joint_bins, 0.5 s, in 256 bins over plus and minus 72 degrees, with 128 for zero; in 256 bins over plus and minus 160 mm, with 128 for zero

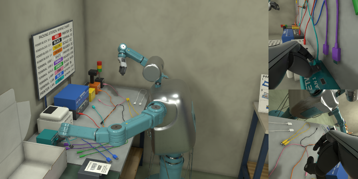R joints 121 67 -75 74 -49 114 82, 489 -397 199, 23 12 -96, -50 87 -1, 12, tips 18 28 107, 17 66 108, 7 44 74. L joints 107 63 -95 71 139 -52 -123, 673 374 38, 68 -7 -73, 10 99 0, 1, tips 19 -38 123, 16 -62 126, 6 -45 63. Torso joints 143. Base. Camera -11 1639 974, 17 -90 -40, -98 -20 4

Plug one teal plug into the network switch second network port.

128 128 128 129 128 128 128 34 128 128 128 128 128 128 128 128 128 129 130 128 132 127 129 130 0 128 157 144 122 96 146 128 128 128 128 128 128 128
